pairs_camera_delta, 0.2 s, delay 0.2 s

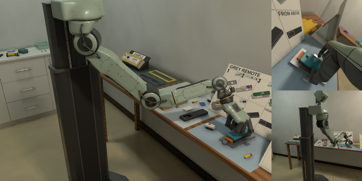R 502 210 1234, 5 91 42, 54 33 -77, 34, tips 22 19 132, 21 91 134, 8 54 76, -13 52 68. Base. Camera 737, -3 -92 -40

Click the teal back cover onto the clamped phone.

position x=-1 y=-32 z=-14 grip=+21 thumb thumb_x=-1 thumb_y=-16 thumb_z=+17 index index_x=-2 index_y=+17 index_z=+17 middle middle_x=+0 middle_y=-1 middle_z=+13 ring ring_x=+0 ring_y=-3 ring_z=+11 | base forward=+0 left=+0 turn_left=+0.0
